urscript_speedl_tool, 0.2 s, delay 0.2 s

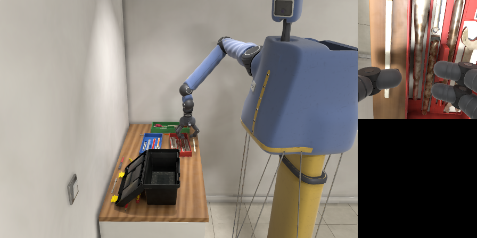R 71 988 1988, -1 99 11, -100 0 -9, 37, tips 0 -31 159, 15 29 160, -15 29 160. Base. Camera 1061, 1 39 92, 100 -1 0

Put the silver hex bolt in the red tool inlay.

speedl(in_tool([0.077, 0.005, -0.025, -0.02, 0.48, 0.00]), a=5)
rq_move(188)
set_thumb([0.000, 0.005, -0.006])
set_index([0.000, 0.000, 0.000])
set_middle([0.000, 0.000, 0.000])
set_base([0.000, 0.000, 0.00])
